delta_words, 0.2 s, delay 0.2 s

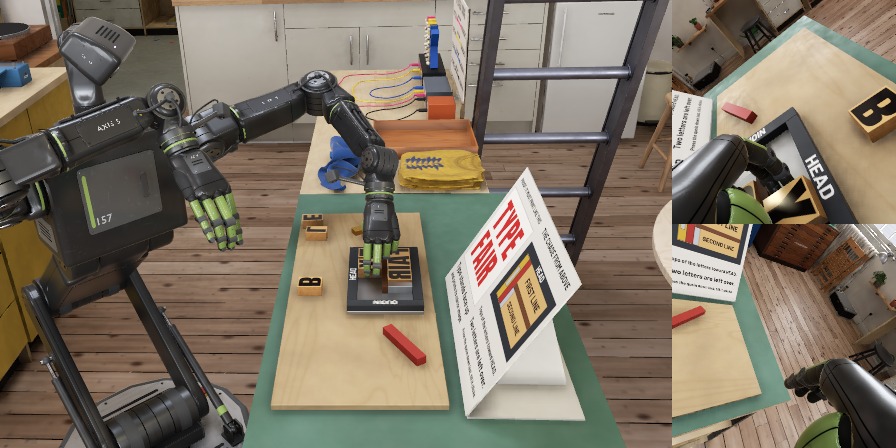R -223 563 1052, 0 100 0, 65 0 -76, 96, tips 15 -12 123, 21 106 124, 4 106 125, -13 107 122, -28 104 102. L 51 781 1270, -4 100 0, 1 0 100, 35, tips 16 -21 124, 24 -71 125, 6 -71 125, -11 -43 56, -22 -42 51. Base. Camera 828, -1 47 88, 100 3 0

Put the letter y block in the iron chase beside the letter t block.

R right 0t500500500 L left 1 down 6 tipright 2 close 15t502483496i499509498m499508497r500500500l500500500
